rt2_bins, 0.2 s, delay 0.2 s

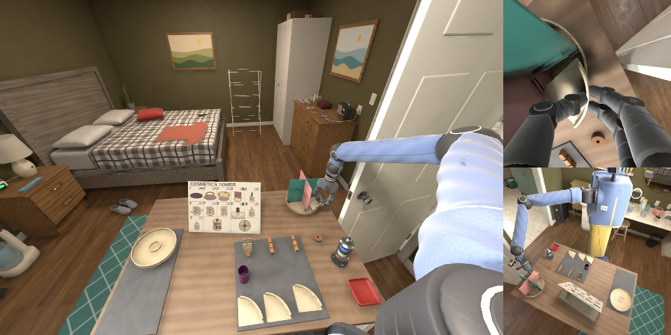R 663 -784 109, 6 4 -100, -82 -57 -7, 0, tips 0 -9 176, 15 10 178, -15 9 178. Head -26 34. Camera 123 -71 914, 75 -35 -57, -43 -90 -2

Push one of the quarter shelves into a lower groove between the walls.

0 132 127 128 128 128 128 255 128 128 128 128 128 128 128 128 128 128 128
